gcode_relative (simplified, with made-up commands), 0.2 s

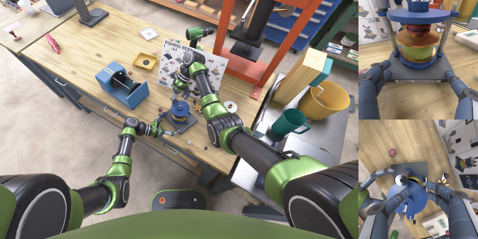R 613 -23 1045, 1 1 -100, 63 -77 0, 30, tips 0 -24 145, 12 23 147, -12 23 146. L 527 31 934, 56 -70 -45, -80 -60 -8, 109, tips 0 64 145, 12 -63 147, -12 -62 146. Base. Camera 94 -2 1802, 46 -1 -89, -2 -100 0

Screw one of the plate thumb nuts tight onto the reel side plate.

T1 G91 G1 X-4.8 Y22.5 Z-0.1 A0.0 B0.0 C0.0 S31.3
T2 G91 G1 X0.0 Y0.0 Z0.0 A0.0 B0.0 C0.0 S109.3
